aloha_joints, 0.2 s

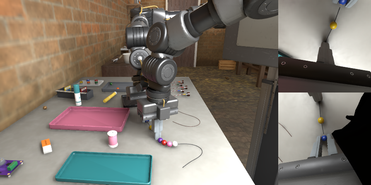R joints 90 22 -106 93 -58 3 74, 546 -96 20, 2 29 -96, 100 -7 0, 15. L joints 98 -4 -123 75 -56 17 80, 559 8 14, -1 -6 -100, -100 3 0, 0. Torso joints 704. Base. Camera 808 463 331, -37 -87 -33, -92 40 -2
[1.703, -0.069, -2.148, 1.301, -0.974, 0.291, 1.390, 0.00, 1.563, 0.389, -1.844, 1.615, -1.015, 0.057, 1.299, 0.13, 0.704, 0.000, 0.000, 0.000]

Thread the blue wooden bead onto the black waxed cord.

[1.702, -0.062, -2.144, 1.306, -0.968, 0.287, 1.389, 0.00, 1.561, 0.372, -1.840, 1.605, -1.017, 0.055, 1.306, 0.09, 0.704, 0.000, 0.000, 0.000]
